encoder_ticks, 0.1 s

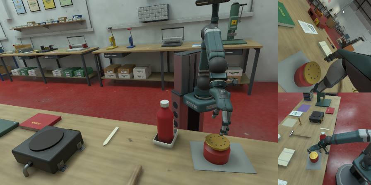R joints 40 5 106 27 -13, 476 -343 152, -2 -16 -99, 87 -49 6, 96, tips 15 -12 123, 21 102 125, 4 107 126. Torso joints 532. Camera 836 -812 556, -85 34 -41, 41 91 -10
2506,2108,3259,2355,1896,96,15,-12,123,21,102,125,4,107,126,532

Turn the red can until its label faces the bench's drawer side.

2500,2141,3237,2341,1791,96,15,-13,123,21,106,124,4,107,125,532
